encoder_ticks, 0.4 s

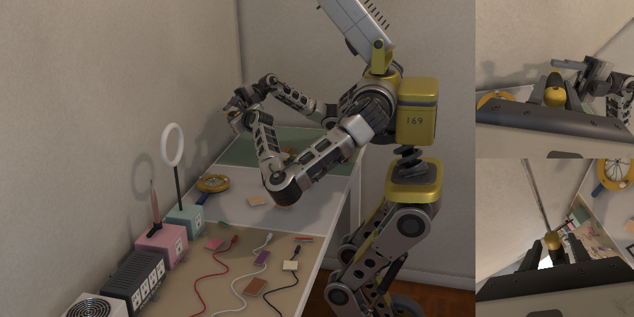R joints 40 17 -22 98 -108 64 77, 546 -13 262, 41 86 -29, -39 -12 -91, 52. L joints 52 39 -56 117 -147 36 53, 523 8 270, 68 -70 -21, -61 -70 36, 33. Torso joints 366. Base. Camera -142 1696 949, 33 -84 -42, -94 -33 -8
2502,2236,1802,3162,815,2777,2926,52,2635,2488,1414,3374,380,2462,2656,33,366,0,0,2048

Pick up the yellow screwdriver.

2492,2262,1822,3190,836,2793,2935,52,2634,2487,1415,3374,378,2461,2656,0,366,0,0,2048
